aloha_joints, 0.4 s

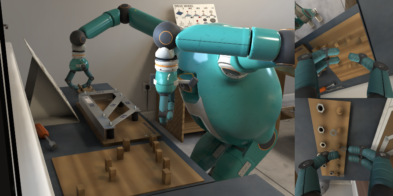R joints 134 94 -116 103 104 -71 23, 495 -396 21, 0 0 -100, 99 11 0, 20, tips 0 -19 129, 12 18 131, -12 18 130. L joints 145 108 -106 112 -72 93 91, 430 402 137, 0 -1 -100, 51 86 -1, 19, tips 0 19 129, 12 -18 131, -12 -17 130. Torso joints 355. Base. Camera 830 1262 504, -36 -88 -30, -93 37 1
[2.538, 1.887, -1.850, 1.958, -1.264, 1.617, 1.585, 0.15, 0.000, 0.019, 0.129, 0.012, -0.018, 0.131, -0.012, -0.017, 0.130, 2.336, 1.649, -2.032, 1.797, 1.818, -1.231, 0.405, 0.16, 0.000, -0.019, 0.129, 0.012, 0.018, 0.131, -0.012, 0.018, 0.130, 0.355, 0.000, 0.000, 0.000]

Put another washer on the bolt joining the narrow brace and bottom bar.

[2.538, 1.888, -1.850, 1.958, -1.264, 1.618, 1.585, 0.15, 0.000, 0.019, 0.129, 0.012, -0.018, 0.131, -0.012, -0.018, 0.131, 2.298, 1.635, -2.038, 1.797, 1.805, -1.186, 0.410, 0.12, 0.000, -0.014, 0.129, 0.012, 0.014, 0.131, -0.012, 0.014, 0.130, 0.355, 0.000, 0.000, 0.000]
